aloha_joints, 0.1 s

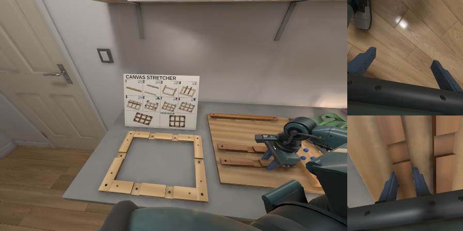R joints 90 113 -112 121 -102 72 -57, 226 -493 862, 0 0 -100, 92 -39 0, 29. L joints -15 31 -55 41 -146 8 -153, 21 369 402, 1 -1 -100, -1 100 -1, 110. Torso joints 403. Base. Head -20 39. Camera 110 -29 1342, 73 -27 -63, -34 -94 0
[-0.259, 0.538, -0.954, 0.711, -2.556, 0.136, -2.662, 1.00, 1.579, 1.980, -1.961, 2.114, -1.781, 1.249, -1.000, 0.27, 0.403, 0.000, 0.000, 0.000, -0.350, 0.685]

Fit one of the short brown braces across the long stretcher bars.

[-0.258, 0.538, -0.956, 0.709, -2.554, 0.135, -2.663, 1.00, 1.580, 1.989, -1.935, 2.123, -1.769, 1.273, -1.004, 0.00, 0.403, 0.000, 0.000, 0.000, -0.347, 0.686]
